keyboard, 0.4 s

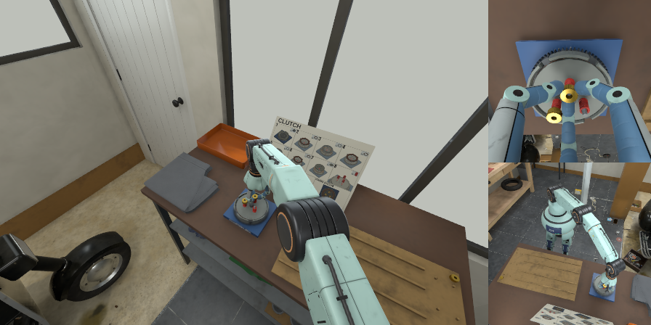R 46 693 513, -1 100 0, 42 0 -91, 18, tips 0 -17 145, 14 8 145, -16 7 146. Base. Camera 776, 0 70 72, 100 0 0

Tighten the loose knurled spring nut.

> z8 thumb 0 -11 3 index 13 5 4 middle -12 12 5
